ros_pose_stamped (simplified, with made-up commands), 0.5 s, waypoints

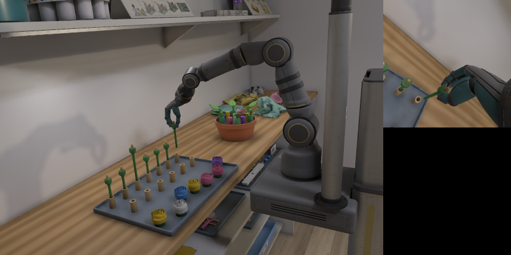R 540 46 166, 0 0 -100, 99 -17 0, 16, tips 13 25 104, 20 54 105, 5 53 105. Base. Camera -167 1029 524, 51 -81 -30, -85 -51 -8
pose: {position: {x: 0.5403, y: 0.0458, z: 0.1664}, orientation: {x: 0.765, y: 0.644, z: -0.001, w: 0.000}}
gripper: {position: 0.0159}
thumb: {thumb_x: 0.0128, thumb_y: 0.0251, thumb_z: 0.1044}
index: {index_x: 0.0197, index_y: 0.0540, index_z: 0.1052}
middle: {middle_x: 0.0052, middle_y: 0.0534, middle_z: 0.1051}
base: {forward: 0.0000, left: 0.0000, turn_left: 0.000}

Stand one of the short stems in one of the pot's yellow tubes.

pose: {position: {x: 0.5594, y: -0.0663, z: 0.2182}, orientation: {x: 0.811, y: 0.584, z: -0.001, w: 0.001}}
gripper: {position: 0.0010}
thumb: {thumb_x: 0.0130, thumb_y: 0.0353, thumb_z: 0.1014}
index: {index_x: 0.0194, index_y: 0.0496, index_z: 0.1037}
middle: {middle_x: 0.0051, middle_y: 0.0485, middle_z: 0.1034}
base: {forward: 0.0000, left: 0.0001, turn_left: 0.000}
